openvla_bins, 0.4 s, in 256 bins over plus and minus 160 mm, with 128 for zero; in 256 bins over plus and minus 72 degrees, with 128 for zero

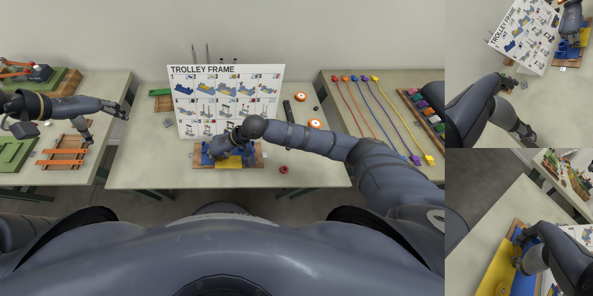R -9 41 618, 1 46 89, -100 1 1, 18, tips 15 31 124, 24 64 125, 6 63 124, -9 40 59, -21 40 54. L -351 -60 468, 0 45 89, -64 69 -35, 96, tips 15 12 123, 21 -106 124, 4 -106 125, -13 -107 122, -28 -104 102. Base. Head 0 63. Camera 613, 0 -45 -89

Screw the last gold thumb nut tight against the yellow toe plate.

128 128 128 128 159 189 10 126 116 133 129 135 130 129 134 131 128 128 128 128 128 127 128 128 128 128 128 128 255 128 128 128 128 128 128 128 128 128 128 128 128 128 128 128 128 128 128 128 128
